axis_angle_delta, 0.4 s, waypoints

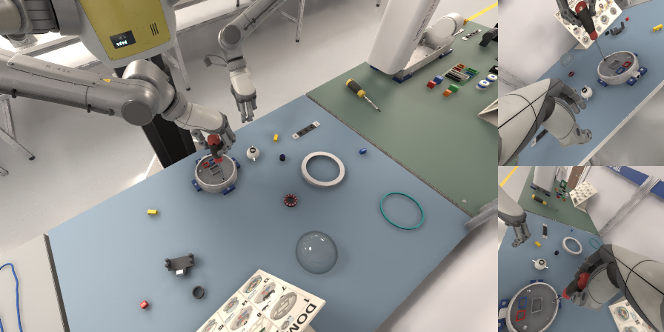R 592 5 204, 0 1 -100, 58 82 1, 26, tips 15 28 134, 25 69 135, 7 71 135, -11 65 132. L 432 192 94, 0 0 -100, -98 20 0, 42, tips 14 -22 134, 26 -80 135, 7 -80 135, -11 -44 71. Base. Camera 1014 -154 705, -50 31 -81, 57 82 -4

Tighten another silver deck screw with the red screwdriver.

right position: -0.2 0.1 -0.2; rotation: -0.02 0.00 -1.00 28.8; gripper: 1.2; thumb: -0.5 1.8 -0.5; index: -0.2 -1.1 -0.3; middle: 0.0 -0.6 -0.2; ring: 0.0 0.1 0.0
left position: 0.0 0.0 0.0; rotation: -0.10 0.16 0.98 0.8; gripper: 4.2; thumb: 0.0 0.0 0.0; index: 0.0 0.0 0.0; middle: 0.0 0.0 0.0; ring: 0.0 0.0 0.0
base: 0.0 -0.1 0.0
